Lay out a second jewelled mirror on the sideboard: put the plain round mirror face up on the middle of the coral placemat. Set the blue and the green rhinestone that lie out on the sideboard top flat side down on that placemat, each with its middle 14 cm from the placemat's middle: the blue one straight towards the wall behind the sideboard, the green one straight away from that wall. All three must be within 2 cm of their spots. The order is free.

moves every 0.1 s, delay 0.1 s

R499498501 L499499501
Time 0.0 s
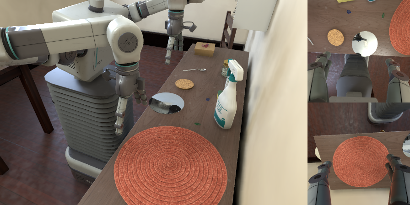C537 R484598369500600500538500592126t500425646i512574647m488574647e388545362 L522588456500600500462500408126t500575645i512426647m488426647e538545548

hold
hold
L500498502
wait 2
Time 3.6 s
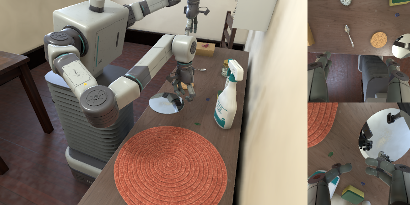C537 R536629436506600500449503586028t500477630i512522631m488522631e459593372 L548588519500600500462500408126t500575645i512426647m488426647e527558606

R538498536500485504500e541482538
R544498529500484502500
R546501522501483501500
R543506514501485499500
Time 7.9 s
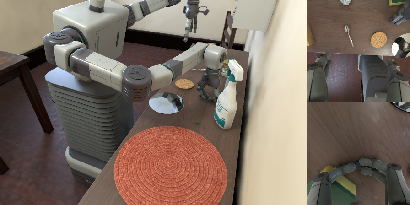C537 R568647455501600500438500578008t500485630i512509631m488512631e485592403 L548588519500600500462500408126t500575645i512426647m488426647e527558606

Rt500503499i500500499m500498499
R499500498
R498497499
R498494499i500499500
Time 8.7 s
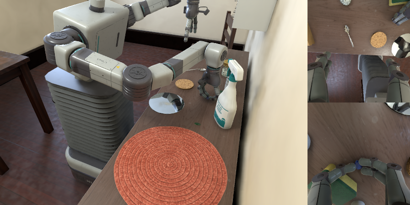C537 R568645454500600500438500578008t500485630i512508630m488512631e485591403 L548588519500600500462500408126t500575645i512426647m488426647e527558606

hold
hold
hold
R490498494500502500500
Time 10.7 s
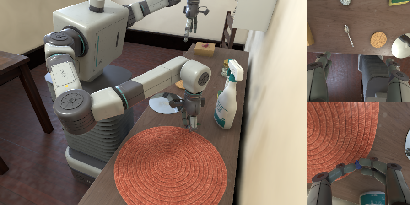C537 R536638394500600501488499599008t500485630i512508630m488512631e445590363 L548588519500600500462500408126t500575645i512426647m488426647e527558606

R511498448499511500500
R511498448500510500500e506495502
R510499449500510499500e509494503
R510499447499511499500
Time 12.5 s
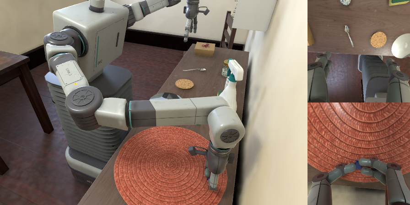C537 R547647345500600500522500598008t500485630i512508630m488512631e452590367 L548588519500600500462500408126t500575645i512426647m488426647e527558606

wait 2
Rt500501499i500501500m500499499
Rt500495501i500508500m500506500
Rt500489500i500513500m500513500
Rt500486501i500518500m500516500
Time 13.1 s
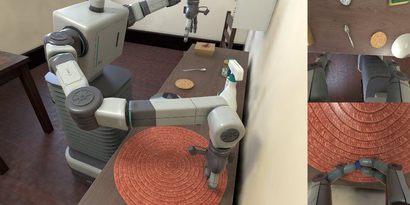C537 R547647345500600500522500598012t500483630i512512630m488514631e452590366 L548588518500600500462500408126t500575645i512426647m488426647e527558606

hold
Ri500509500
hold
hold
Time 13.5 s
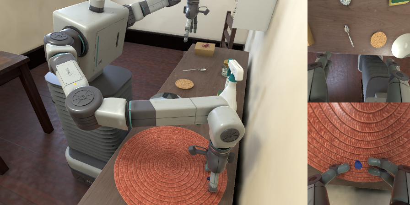C537 R547647345500600500522500598039t500471630i512527630m488528631e452590366 L548588519500600500462500408126t500575645i512426647m488426647e527558606

Rt500500499
hold
R499495501
R498488501
R494479503
R487471506e492488493
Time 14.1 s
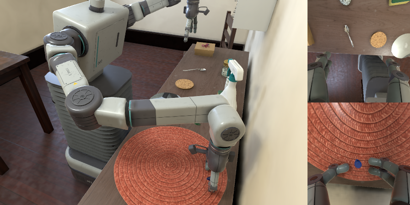C537 R547645345500600500522500598040t500471629i512528630m488528631e452589366 L548588518500600500462500408126t500575645i512426647m488426647e527558606

R480471512
R472476520
R471485523
R477490518
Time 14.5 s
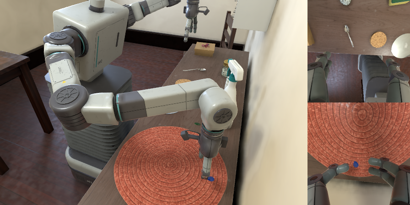C537 R540634351501600499522500598040t500471629i512528630m488528631e443586361 L548588519500600500462500408126t500575645i512426647m488426647e527558606

R486494512
R494497505
hold
hold
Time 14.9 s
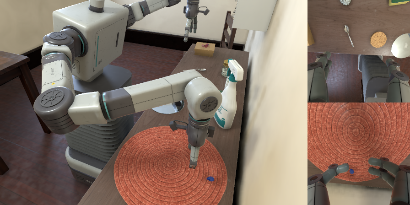C537 R533631356501600500522500598040t500471629i512528630m488528631e436586359 L548588518500600500462500408126t500575645i512426647m488426647e527558606

hold
R499495500 L498496501
R499488501e505500505 L498490501e502501497
R499480501500500499500e505496509 L498482501499500499500e502498495
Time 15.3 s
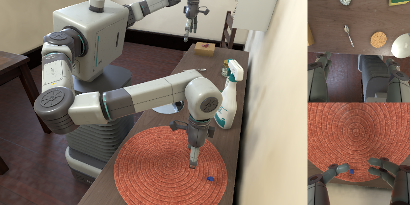C537 R533631356500600500522500598040t500471629i512528630m488528631e436586359 L548588518500600500462500408126t500575645i512426647m488426647e527558606

R498474501e504490512 L497475502e500491494
R497471501e506486513 L497471502e499486493
R498472501e507485513 L498472501e500485492
R500477501e507484512 L500477500e499485493
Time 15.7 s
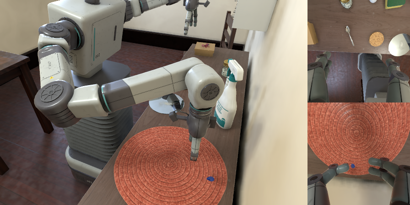C537 R533620356501600500522500598040t500471629i512528630m488528631e437581362 L547578519501600499462500408126t500575645i512426647m488426647e527554604

R501480500e506483511 L501480500e498484494
R499482500e505483511 L500481500e497484495
R499479501e505482511 L499479500e497483495
R498479501e505482511 L498479501e497483495
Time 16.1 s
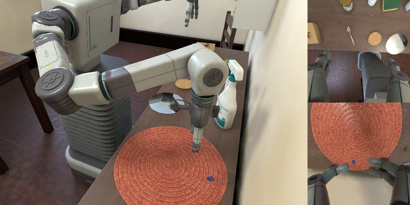C537 R533611356501600500522500598040t500471629i512528630m488528631e438574366 L548569519500600500462500408126t500575645i512426647m488426647e525548603

R499480501e506482512 L499480500e497483495
R500479500e506482513 L500479500e497483494
R500480501e507482513 L500480500e498484494
R499484500e507484513 L500483500e498486495
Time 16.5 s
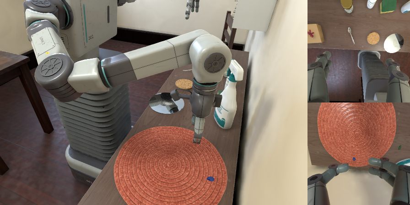C537 R533603356501600500522500598040t500471629i512528630m488528631e439566371 L548560519501600499462500408126t500575645i512426647m488426647e524540601

R499491500500500501500e506489512 L500489500501500500500e498490495
Re507497509 L500496500e500498495
R499501501 L500501500500500501500
hold
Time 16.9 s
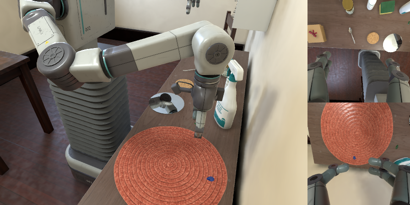C537 R533599356500600500522500598040t500471629i512528630m488528631e440562375 L548556519500600500462500408126t500575645i512426647m488426647e523536600

hold
L498496501500500499500
Rt500500501i500500501m500500501
Rt500494507i500506507m500506507
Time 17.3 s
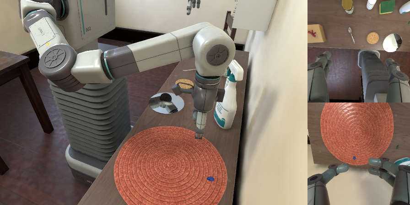C537 R533599356500600500522500598040t500471629i512528630m488528631e440562375 L548556518500600500462500408126t500575645i512426647m488426647e523537600

Rt500481515i500521515m500521515
Rt500467516i500532515m500532515
Rt500462510i500535510m500535510
Ri500523503m500523503
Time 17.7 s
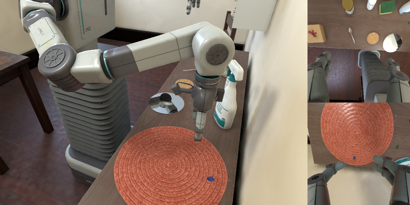C537 R533599356500600500522500598076t500454643i512547644m488547644e440562375 L548556519500600500462500408126t500575645i512426647m488426647e523536600

Rt500485499i500512500m500512500
Ri500507499m500507499
Rt500498499m500504499
Ri500501499m500501499
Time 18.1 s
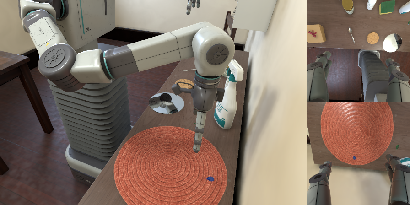C537 R533599356500600500522500598126t500425646i512573647m488573647e440562375 L548556519500600500462500408126t500575645i512426647m488426647e523536600

Rt500498499i500499500m500500499
Rt500504502m500499500
Rt500504502i500498501m500498501
Rm500497501
Rt500504502
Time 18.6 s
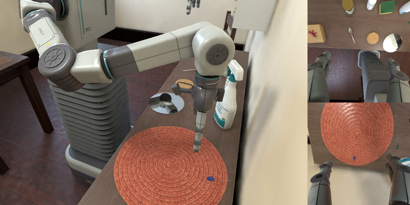C537 R533599356500600500522500598126t500428647i512572647m488572647e440562375 L548556519500600500462500408126t500575645i512426647m488426647e523536600

Rt500504502
Rt500504501m500499500
Rt500504501m500499500
Rt500504501m500499500
Rt500504501m500499500
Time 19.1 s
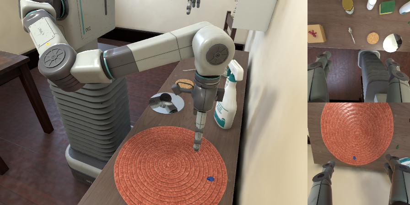C537 R533599356500600500522500598119t500434649i512571648m488569647e440562375 L548556519500600500462500408126t500575645i512426647m488426647e523536600

Rt500504501m500498500
Rt500504501
R499499503500499500500t500529504i500495500m500493500
R501501511499495499500t500529503m500493500
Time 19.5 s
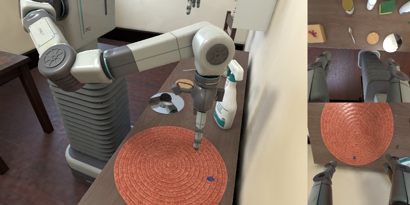C537 R533599356500600500522500598113t500438650i512570648m488567647e440562375 L548556519500600500462500408126t500575645i512426647m488426647e523536600

R503505521499489499500t500529502i500495500m500492500
R505509533498482499500t500528498i500494500m500492500
R507512544498477498500t500525496i500493500m500492499
R507514549497475498500t500520495i500493500m500492499
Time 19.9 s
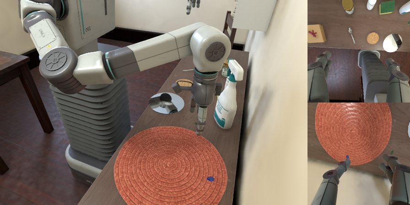C537 R535602366502600498502502600067t500475653i512563648m488557648e440565375 L548556518500600500462500408126t500575645i512426647m488426647e523536600

R508515551497474498500t500515494i500493500m500494499
R508514551497473498500t500513493i500493500
R508514550498473498500t500512492i500493499
R508514549498474498500t500511491i500494499
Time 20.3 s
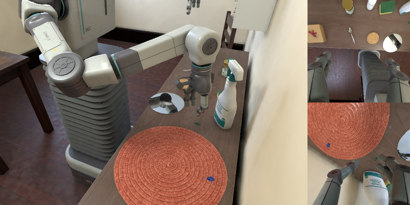C537 R539609388506600495463507593039t500496646i512554648m488550646e441570378 L548556519500600500462500408126t500575645i512426647m488426647e523536600

R508515551498474498500
R508515550497474498500
R508515550497473498500
R508514549498474498500
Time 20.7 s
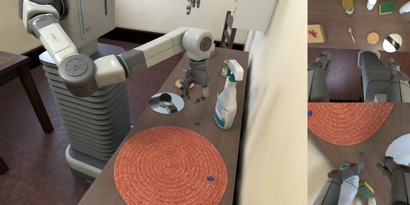C537 R543616409510599494431511572028t500504638i512549647m488550646e445574384 L548556519500600500462500408126t500575645i512426647m488426647e523536600

R508515550498473498500
R508515550497474498500
R508516548497475498500
R508520537498479498500
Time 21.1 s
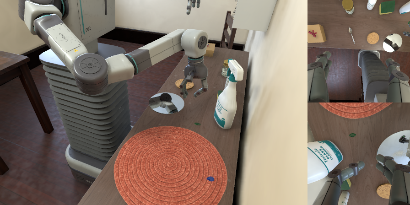C537 R548623431515599495409516538028t500504638i512549647m488550646e452576391 L548556519500600500462500408126t500575645i512426647m488426647e523536600

R508525523499486499500
R506524511500493499500
R504517501
R501509498
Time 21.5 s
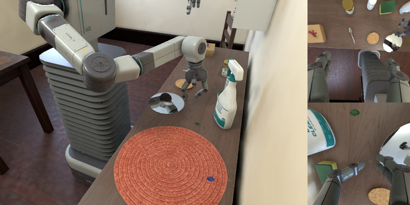C537 R551634440517599496404517522028t500504638i512549647m488550646e456579397 L548556519500600500462500408126t500575645i512426647m488426647e523536600

hold
hold
R498498499500500500500
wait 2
R499499498
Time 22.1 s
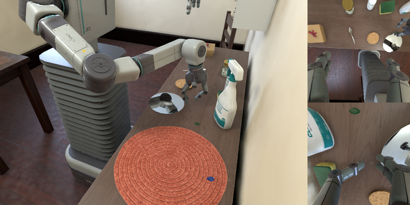C537 R551635440517598496404517522028t500504638i512549647m488550646e455579398 L548556519500600500462500408126t500575645i512426647m488426647e523536600

hold
hold
R498499499
R498506499
R498512498
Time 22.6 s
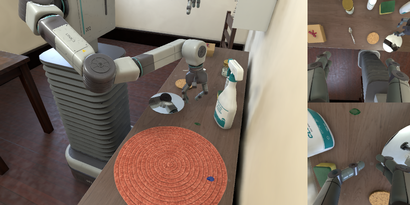C537 R552635439517598496404517522028t500504638i512549647m488550646e455579398 L548556519500600500462500408126t500575645i512426647m488426647e523536600

R498513499
R497510500
R494506501
R490501501
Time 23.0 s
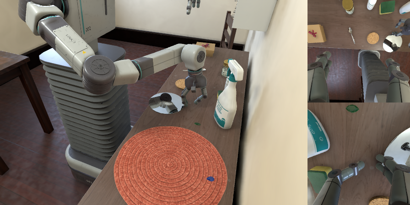C537 R551641439517599496404517522028t500504638i512549647m488550646e455581398 L548556519500600500462500408126t500575645i512426647m488426647e523536600

R486500502i500502500
R482500503i500504500
R480500504i500505500m500503501
R479500504i500507500m500504501
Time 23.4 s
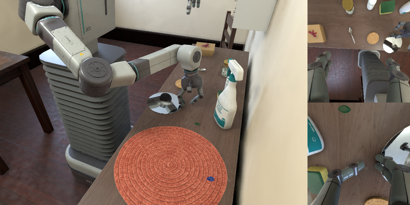C537 R546641440517598496404517522026t500504638i512548647m488548646e452583396 L548556519500600500462500408126t500575645i512426647m488426647e523536600

R480500504i500508499m500505501
R482501503m500505500
R489501502m500505499
Ri500500499
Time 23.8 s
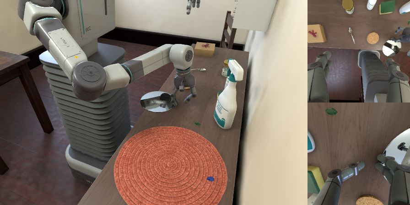C537 R539641442517598496404517522029t500504638i512553646m488549647e447584393 L548556519500600500462500408126t500575645i512426647m488426647e523536600

Ri500495500m500504498
Ri500492500m500502498
R498498500i500494501m500501499
R499490499i500495501m500499500
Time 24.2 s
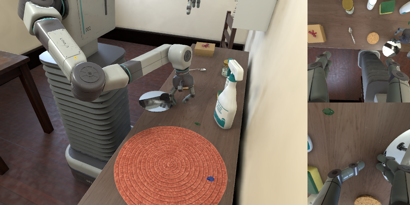C537 R538641442517599496404517522029t500504638i512551646m488551646e447584392 L548556519500600500462500408126t500575645i512426647m488426647e523536600

R498481499500499499500i500499501m500497502
R488475501501496494500i500501500e490492485
R474475503501492489500i500502500m500498501
R461481502501489485500i500502500
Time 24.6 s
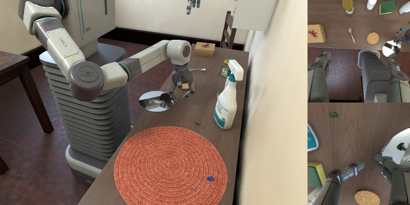C537 R536635442520598497404520519027t500504638i512547647m488550647e445582389 L548556519500600500462500408126t500575645i512426647m488426647e523536600

R454488504502487482500
R450491505502486481500
R449492505502485480500m500501500
R450492505502485480500
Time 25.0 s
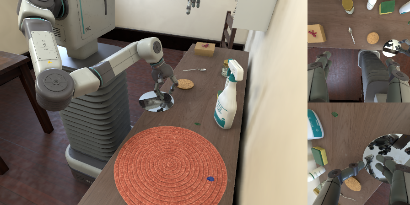C537 R519629444544590505410544503027t500504638i512549647m488549647e423582376 L548556519500600500462500408126t500575645i512426647m488426647e523536600

R451492505502486480500
R452491505502486480500
R453493505502486481500e440468487
R456502505502487482500e449466491
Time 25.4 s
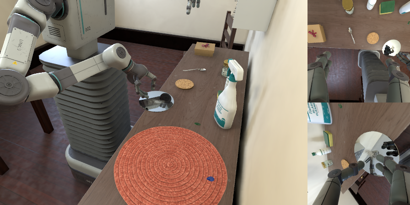C537 R499625447566573518428568487027t500505638i512549647m488549647e394576367 L548556519500600500462500408126t500575645i512426647m488426647e523536600

R461512504502488485500
R473525503501492491500
R487533501
R499532501500499499500
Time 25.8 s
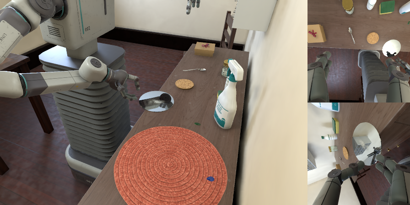C537 R483629449575558531446581478027t500505638i512549647m488549647e377566366 L548555519500600500462500408126t500575645i512426647m488426647e523536600

R505527501
R512517502
R517509503
R516505504
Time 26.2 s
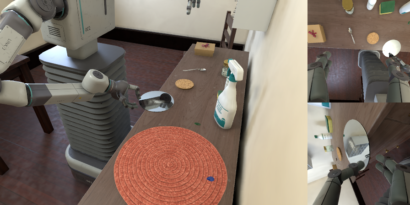C537 R485640449576557531447582478027t500505638i512549647m488549647e379573368 L548556518500600500462500408126t500575645i512426647m488426647e523536600

R510504503
R504503501
hold
hold
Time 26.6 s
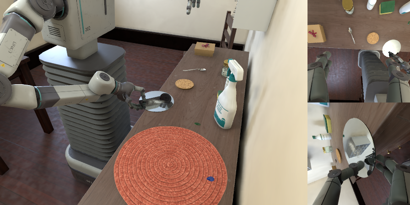C537 R490643450576557531447582478027t500505638i512549647m488549647e383577369 L548556519500600500462500408126t500575645i512426647m488426647e523536600

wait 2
R500499501
hold
R500499501
hold
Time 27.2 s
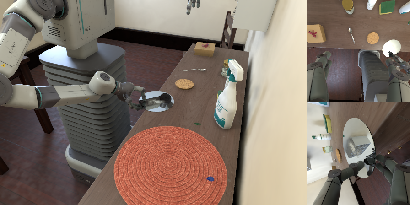C537 R491643450576558531447582478027t500505638i512549647m488549647e383577369 L548556519500600500462500408126t500575645i512426647m488426647e523536600

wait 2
Ri500482500m500482500
Ri500486502m500485502
Ri500481499m500480499
Ri500482498m500482498
Ri500482497m500482497
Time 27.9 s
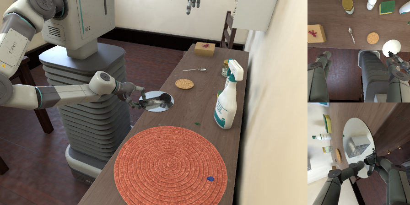C537 R491643450576558531447582478013t500505638i512535648m488535648e383578369 L548556519500600500462500408126t500575645i512426647m488426647e523536600

Ri500484497m500484497
Ri500485497m500485497
Rt500500499i500484496m500484496
Rt500500499i500484495m500484495
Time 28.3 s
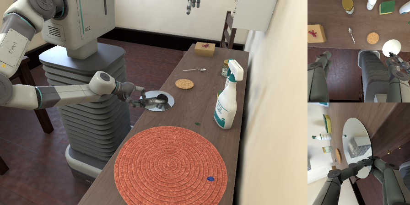C537 R491643450576558531447582478000t500503638i512518645m488518645e383578369 L548556519500600500462500408126t500575645i512426647m488426647e523536600

Rt500502499i500483493m500483493
Rt500505499i500482492m500482492
Rt500508499i500482492m500482492
Rt500510497
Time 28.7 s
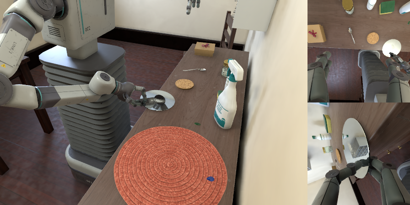C537 R491643450576557531447582478000t500499640i512513645m488513645e383578369 L548556519500600500462500408126t500575645i512426647m488426647e523536600

Rt500499501i500499500m500499500
Rt500508495i500490496m500490496
Rt500517489i500482492m500482492
Rt500518488i500480491m500480491
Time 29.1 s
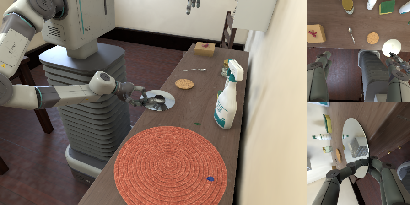C537 R491643450576557531447582478000t500498641i512514646m488513646e383578369 L548556519500600500462500408126t500575645i512426647m488426647e523536600

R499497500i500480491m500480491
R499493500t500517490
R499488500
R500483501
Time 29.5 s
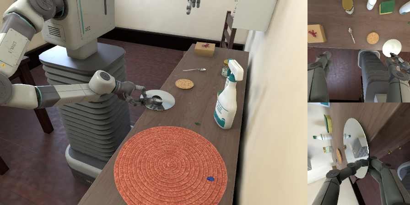C537 R491641450576557531447582478000t500499641i512513646m488512646e383577369 L548556519500600500462500408126t500575645i512426647m488426647e523536600

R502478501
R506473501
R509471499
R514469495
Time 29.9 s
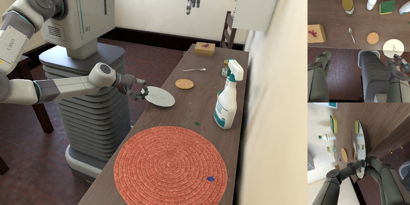C537 R493632451576558531447582478000t500498642i512512646m488511645e384574367 L548556519500600500462500408126t500575645i512426647m488426647e523536600

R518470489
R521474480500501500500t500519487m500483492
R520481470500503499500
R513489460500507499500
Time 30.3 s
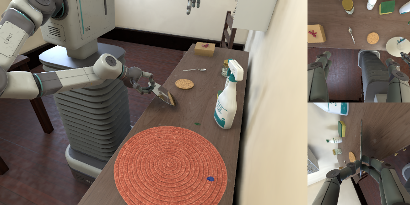C537 R501621444576558531446582479000t500497643i512512645m488511645e387568364 L548556519500600500462500408126t500575645i512426647m488426647e523536600

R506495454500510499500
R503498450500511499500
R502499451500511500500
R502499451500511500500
